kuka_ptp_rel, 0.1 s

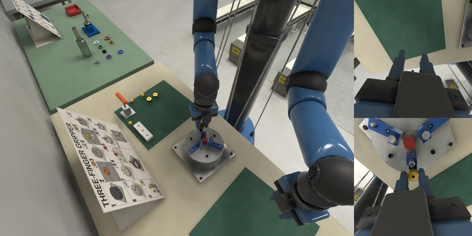R joints -43 11 86 0 -97 -16, 393 73 129, 0 0 -100, 85 -53 0, 25. L joints 27 19 93 0 -111 -56, 489 426 223, 0 0 -100, -48 -88 0, 35. Torso joints 834. Base. Camera 730 321 763, -37 -44 -82, -72 69 -5

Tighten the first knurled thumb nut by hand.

R: PTP_REL {A1 -0.05, A2 -0.02, A3 0.01, A4 -0.06, A5 0.05, A6 1.98}
R: GRIP(14.8)
L: PTP_REL {A1 0.00, A2 -0.02, A3 0.05, A4 0.00, A5 -0.02, A6 0.00}
